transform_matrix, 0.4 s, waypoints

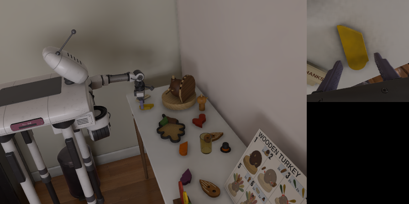R 545 435 34, -2 0 -100, -26 -97 0, 67. Base. Camera 324 -1350 1144, 14 84 -52, 96 -24 -12
matrix: 0.966 -0.258 -0.016 0.545 -0.258 -0.966 0.001 0.435 -0.016 0.003 -1.000 0.034; gripper: 0.067
base: 0.000 0.000 0.000

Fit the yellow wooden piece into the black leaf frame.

matrix: 0.966 -0.260 -0.015 0.546 -0.260 -0.966 -0.001 0.435 -0.014 0.005 -1.000 0.022; gripper: 0.029
